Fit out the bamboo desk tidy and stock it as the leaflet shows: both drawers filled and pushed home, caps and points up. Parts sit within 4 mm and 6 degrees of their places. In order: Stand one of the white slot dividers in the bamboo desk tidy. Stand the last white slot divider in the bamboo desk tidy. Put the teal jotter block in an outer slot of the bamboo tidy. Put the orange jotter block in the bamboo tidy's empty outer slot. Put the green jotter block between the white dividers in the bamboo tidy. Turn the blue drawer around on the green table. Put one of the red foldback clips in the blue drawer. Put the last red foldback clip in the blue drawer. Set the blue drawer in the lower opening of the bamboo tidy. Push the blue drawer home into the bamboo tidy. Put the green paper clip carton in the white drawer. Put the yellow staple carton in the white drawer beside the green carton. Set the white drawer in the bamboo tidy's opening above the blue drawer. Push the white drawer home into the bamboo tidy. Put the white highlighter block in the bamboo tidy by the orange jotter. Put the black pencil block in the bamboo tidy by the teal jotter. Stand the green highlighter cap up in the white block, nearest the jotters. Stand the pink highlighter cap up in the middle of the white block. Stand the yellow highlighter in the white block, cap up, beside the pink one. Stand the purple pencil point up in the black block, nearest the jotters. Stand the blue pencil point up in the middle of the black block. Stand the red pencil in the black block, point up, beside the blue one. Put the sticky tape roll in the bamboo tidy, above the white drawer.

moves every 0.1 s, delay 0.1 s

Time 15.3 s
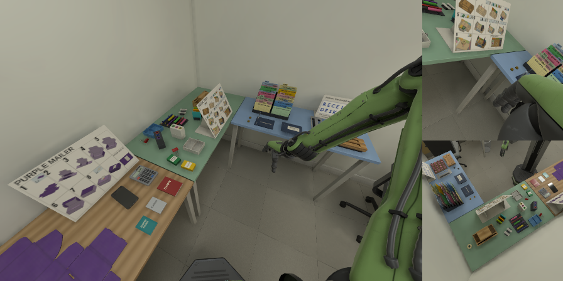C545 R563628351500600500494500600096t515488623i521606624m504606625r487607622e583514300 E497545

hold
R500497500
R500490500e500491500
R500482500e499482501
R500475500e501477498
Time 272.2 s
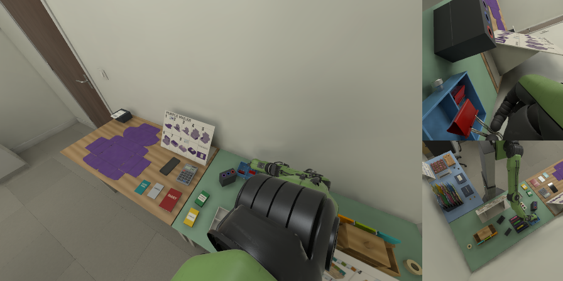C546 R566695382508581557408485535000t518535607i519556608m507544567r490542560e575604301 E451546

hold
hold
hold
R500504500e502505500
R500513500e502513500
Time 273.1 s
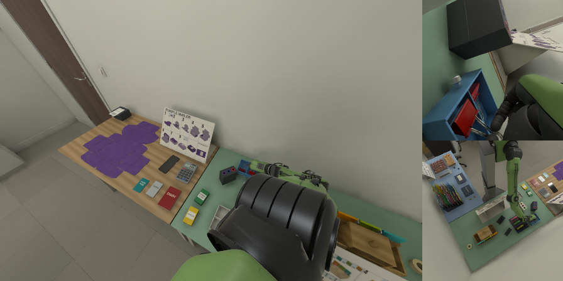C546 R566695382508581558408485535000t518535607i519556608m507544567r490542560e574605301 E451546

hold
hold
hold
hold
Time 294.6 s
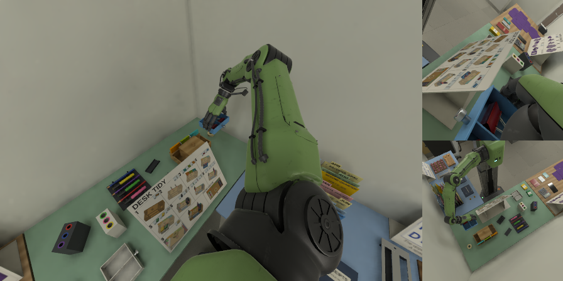C546 R503612395494599516437509422096t517475616i522616617m505615620r489615618e532529347 E451546

R500522500e500522500
R500521500e500521500
R500521501e500522500
R499522501e500522500
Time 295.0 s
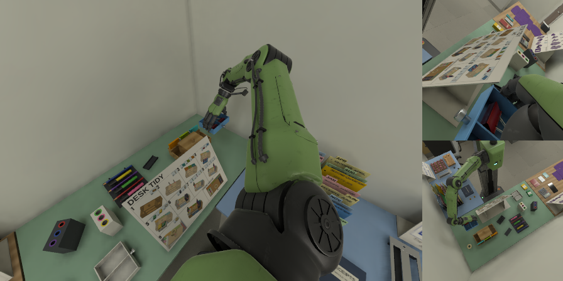C546 R503611395494599516438509422096t517475616i522616617m505615620r489615618e532529347 E451546

R499522500e500522500
R499523500e500522500
R500522500e500522500
R500521500e500522500
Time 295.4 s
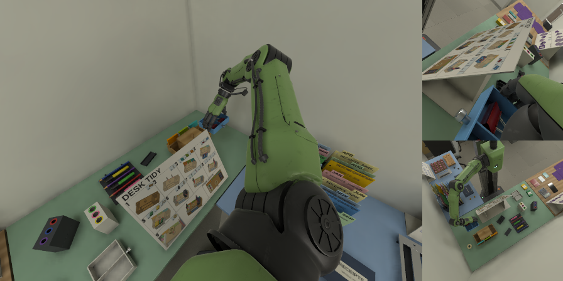C546 R503612395494599516437509422096t517475616i522616617m505615620r489615618e532530347 E451546

R500520501e500521500
R499523501e500522500
R499523500e500522500
R500522500e500522500
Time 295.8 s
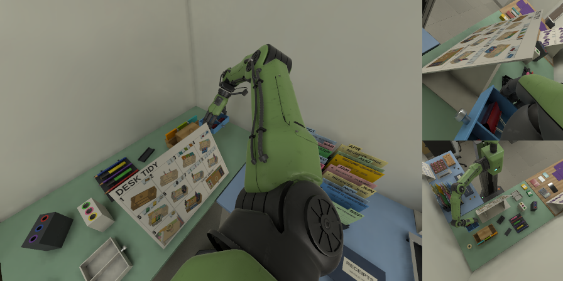C546 R503611395494599516437509423096t517475616i522616617m505615620r489615618e532530347 E451546

R500522500e500522500
R500523500e500522500
R499522500e500522500
R499521501e500521500
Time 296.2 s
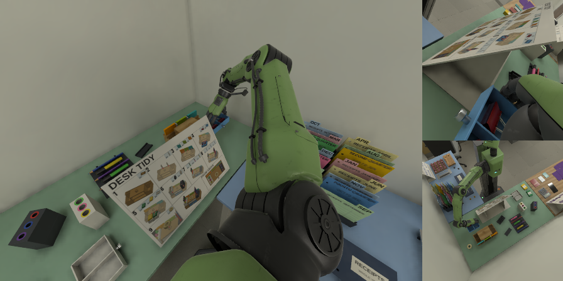C546 R503612395494599516438509422096t517475616i522616617m505615620r489615618e532529347 E451546

R500521501e500522500
R500521500e500522500
R500522500e500522500
R499522500e500521500
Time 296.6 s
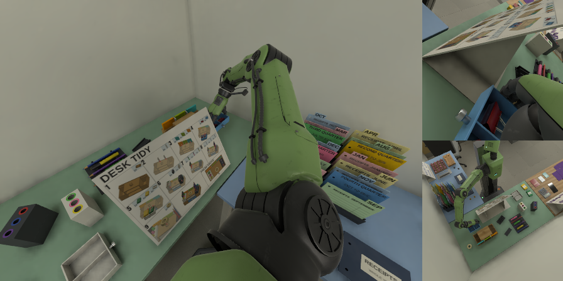C546 R503611395494599516438509422096t517475616i522616617m505615620r489615618e532530347 E451546

R499520500e500521500
R500517500e499521500
R500514500e500518500
R500511500e500513500
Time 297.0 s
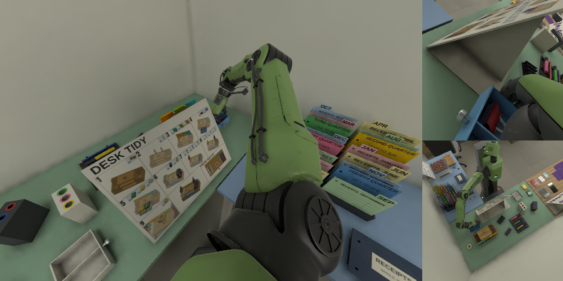C546 R503610395494599515438508422096t517475616i522616617m505615620r489615618e532529347 E451546

R500508500e500509500
R500505500e500505500
hold
hold
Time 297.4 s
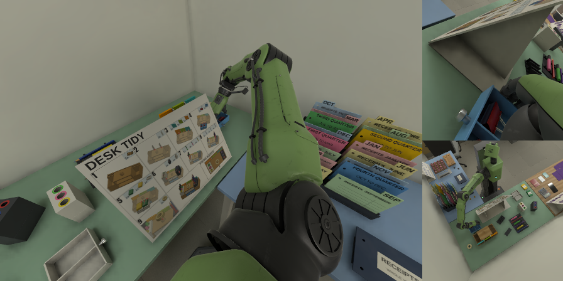C546 R503610396494599516438508422096t517475616i522616617m505615620r489615618e532530347 E451546

R498499498
R493498494499500501500
R486495489498500502500
R478492483497499502500
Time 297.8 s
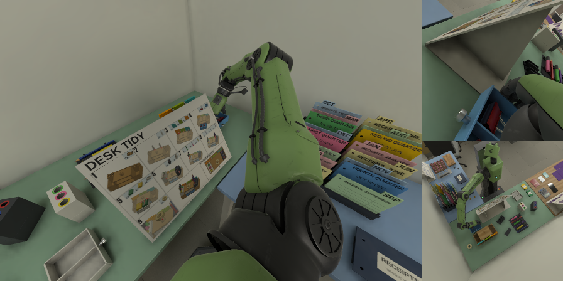C546 R501609394493599514437507422096t517475616i522616617m505615620r489615618e532529346 E451546

R474490478496499502500
R479491480497499502500
R487494486498499502500
R494497493
